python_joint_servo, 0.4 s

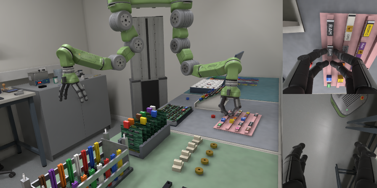R joints 65 -30 74 69 121 147 0, 228 -519 140, 0 0 -100, 57 82 0, 126, tips 18 -74 147, 18 74 147, -18 74 147, -18 -74 147. L joints 19 -6 27 81 145 123 -21, 465 295 23, 9 -10 -99, 77 64 0, 12, tips 18 14 146, 18 -14 146, -18 -9 145, -18 8 144. Torso joints 820. Base. Camera 1348 -353 425, -95 19 -26, 21 98 -6
right.servo_j([1.140, -0.528, 1.286, 1.196, 2.108, 2.559, 0.008])
right.gripper.move(0.126)
right.move_thumb(0.018, -0.074, 0.147)
right.move_index(0.018, 0.074, 0.147)
right.move_middle(-0.018, 0.074, 0.147)
right.move_ring(-0.018, -0.074, 0.147)
left.servo_j([0.331, -0.108, 0.480, 1.411, 2.527, 2.145, -0.361])
left.gripper.move(0.012)
left.move_thumb(0.018, 0.014, 0.146)
left.move_index(0.018, -0.014, 0.146)
left.move_middle(-0.018, -0.009, 0.145)
left.move_ring(-0.018, 0.008, 0.144)
torso.move(0.820)
base.move(0.000, 0.000, 0.000)

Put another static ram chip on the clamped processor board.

right.servo_j([1.142, -0.529, 1.287, 1.196, 2.109, 2.560, 0.005])
left.servo_j([0.289, -0.208, 0.623, 1.509, 2.387, 2.368, -0.445])
left.gripper.move(0.000)
left.move_thumb(0.018, 0.011, 0.145)
left.move_index(0.018, -0.010, 0.145)
left.move_middle(-0.018, -0.008, 0.145)
left.move_ring(-0.018, 0.007, 0.145)
